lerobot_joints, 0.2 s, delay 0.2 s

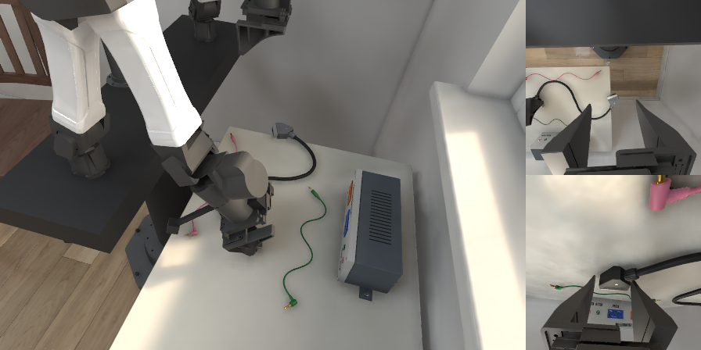R joints -6 19 145 -18 78 -17, 391 -312 765, 56 16 -81, -26 97 1, 60. L joints 44 19 79 82 89 49, 269 46 992, -1 -1 -100, -8 100 -1, 75. Camera 480 -654 1343, -14 66 -74, 96 26 5
{"right_j1.pos": -6.3, "right_j2.pos": 19.0, "right_j3.pos": 145.3, "right_j4.pos": -18.0, "right_j5.pos": 77.5, "right_j6.pos": -17.3, "right_grip.pos": 80, "left_j1.pos": 44.4, "left_j2.pos": 18.8, "left_j3.pos": 79.2, "left_j4.pos": 82.1, "left_j5.pos": 89.3, "left_j6.pos": 49.0, "left_grip.pos": 100}

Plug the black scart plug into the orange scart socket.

{"right_j1.pos": -7.0, "right_j2.pos": 19.1, "right_j3.pos": 149.4, "right_j4.pos": -26.1, "right_j5.pos": 75.8, "right_j6.pos": -17.6, "right_grip.pos": 80, "left_j1.pos": 44.4, "left_j2.pos": 18.8, "left_j3.pos": 79.2, "left_j4.pos": 82.1, "left_j5.pos": 89.3, "left_j6.pos": 49.0, "left_grip.pos": 100}
